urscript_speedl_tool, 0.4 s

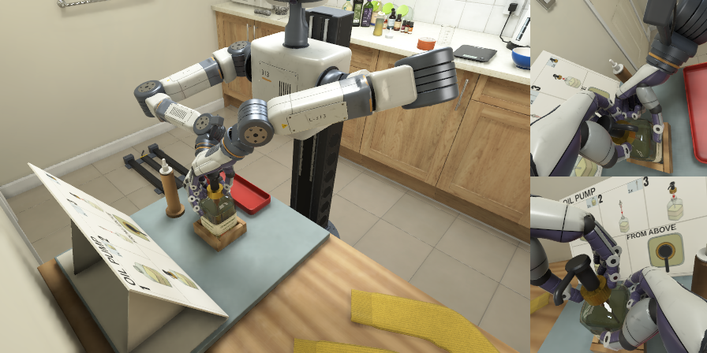R -132 569 621, 51 58 -63, -78 1 -63, 46, tips 15 4 124, 15 87 125, 6 44 73, -10 40 65, -21 39 59. L -121 509 611, 0 100 1, 98 1 -20, 33, tips 14 -23 124, 21 -71 125, 4 -70 125, -12 -64 122, -28 -67 109. Base. Camera 678, 0 61 79, 100 1 0

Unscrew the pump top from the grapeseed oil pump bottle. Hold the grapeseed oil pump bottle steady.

speedl(in_tool([0.000, 0.000, 0.000, 0.00, 0.00, 0.00]), a=5) # right
rq_move(174) # right
set_thumb([-0.001, 0.011, 0.000]) # right
set_index([0.001, -0.013, -0.002]) # right
set_middle([0.000, 0.000, -0.006]) # right
set_ring([0.000, 0.000, -0.006]) # right
set_little([0.001, 0.000, -0.006]) # right
speedl(in_tool([-0.001, -0.002, 0.000, 0.00, 0.00, -1.04]), a=5) # left
rq_move(213) # left
set_thumb([0.007, -0.024, -0.012]) # left
set_index([-0.001, 0.017, -0.006]) # left
set_middle([0.002, 0.012, -0.004]) # left
set_ring([0.000, 0.000, 0.000]) # left
set_little([0.000, 0.000, 0.000]) # left
set_base([0.000, 0.000, 0.000])
